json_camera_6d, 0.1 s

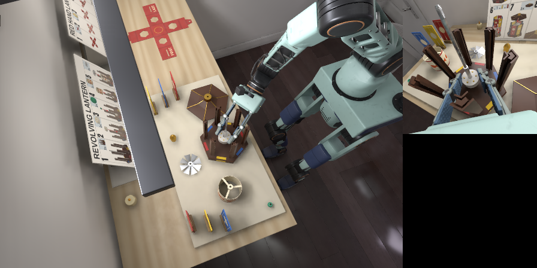R 92 0 893, -49 82 30, -77 -57 29, 44. Base. Camera 893, -3 -42 -91
{"arm": {"position": [0.092, 0.000, 0.893], "rotation": [-0.408, 0.087, -0.909, -0.767, -0.572, 0.290], "gripper": 0.044}, "base": [0.000, 0.000, 0.000]}

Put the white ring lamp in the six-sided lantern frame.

{"arm": {"position": [0.092, 0.007, 0.907], "rotation": [-0.409, 0.088, -0.908, -0.766, -0.574, 0.289], "gripper": 0.036}, "base": [0.000, 0.000, 0.000]}
